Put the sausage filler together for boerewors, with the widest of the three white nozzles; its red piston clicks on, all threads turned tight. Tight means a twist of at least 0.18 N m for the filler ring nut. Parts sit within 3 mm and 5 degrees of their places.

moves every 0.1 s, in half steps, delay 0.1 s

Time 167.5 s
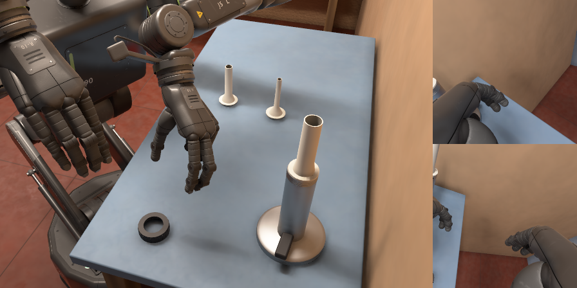C543 R452587352500600500571500429096t515488623i521606624m504606625r487607622l472604602e367575351 L479622367472592471429501571081t515501625i524406625m507405626r490459566l479461560e526580461

L458594508488500513500e506556481
L465592506488500513500
L478580507491500510500
L490558505493500507500
L497530503
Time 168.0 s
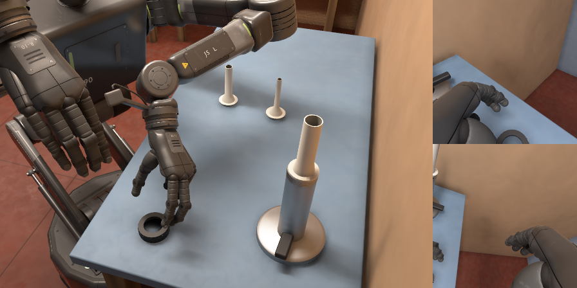C543 R452587352500600500571500429096t515488623i521606624m504606625r487607622l472604602e367575351 L468646368462585463429500571081t515501625i524406625m507405626r490459566l479461560e528595456

hold
L500498503
hold
hold
hold
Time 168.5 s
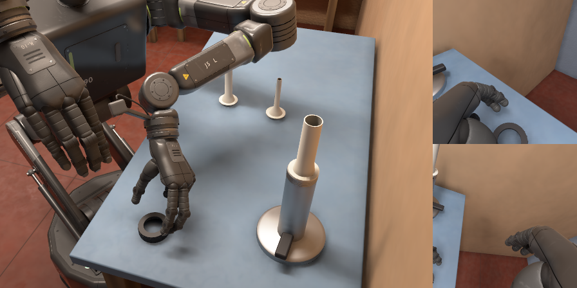C543 R452587352500600500571500429096t515488623i521606624m504606625r487607622l472604602e367575351 L468650368461584462429500571081t515501625i524406625m507405626r490459566l479461560e528599456

L501496501
hold
L501496501
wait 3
Li499499500m500501500
Lt500503500i497496500m499513497
Lt500507500i494492500m498537483
Lt500509499i493491499m499546460
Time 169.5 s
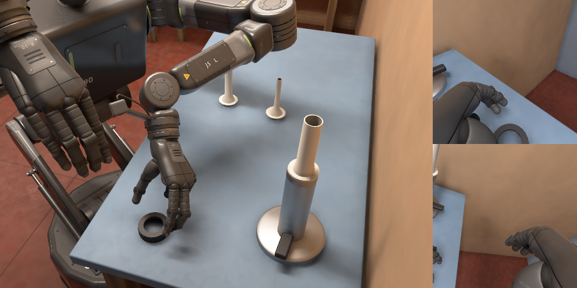C543 R452587352500600500571500429096t515488623i521606624m504606625r487607622l472604602e367575351 L468650368461584462429500571078t515505625i521400625m505424620r490459566l479461560e528599456

Lt500507498i494494498m501532456
Lm501513473
hold
Lm500501495
hold
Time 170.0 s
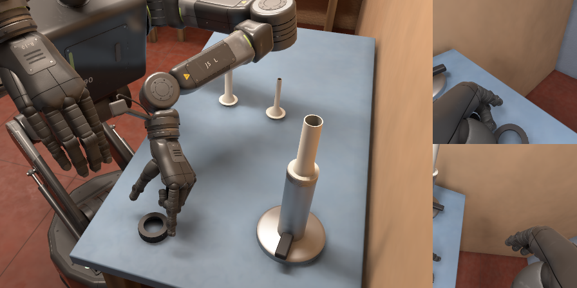C543 R452587352500600500571500429096t515488623i521606624m504606625r487607622l472604602e367575351 L468650368461584462429500571069t515512623i515398625m506457578r490459566l479461560e528599456

hold
hold
L499516504t500494502i500501501
L499536504t500489502i500505501e500518494
L499546504
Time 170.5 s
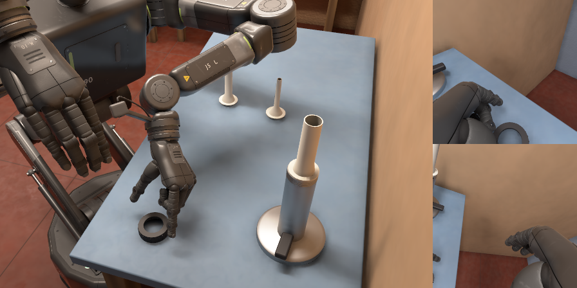C543 R452587352500600500571500429096t515488623i521606624m504606625r487607622l472604602e367575351 L468653368461584462429500571063t515507624i515400625m506457575r490459566l479461560e528601456

L500540503i500505500
L499522501t500497500
Lt500497500i500503500
Lt500497500i500504500
L500498503t500497500
